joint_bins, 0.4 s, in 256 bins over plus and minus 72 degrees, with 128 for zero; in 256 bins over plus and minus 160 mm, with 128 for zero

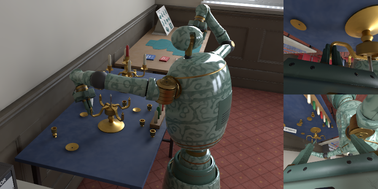R joints 82 92 -15 114 -78 142 86, 255 -332 440, -7 65 -76, -99 -10 1, 110. L joints 112 32 -121 64 -120 142 132, 509 328 129, -61 21 -77, -33 -94 1, 8. Torso joints 231. Base. Camera -552 1384 985, 50 -74 -45, -82 -58 3

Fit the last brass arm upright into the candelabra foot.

128 128 128 128 128 128 128 255 127 128 128 128 128 127 129 0 128 128 128 128
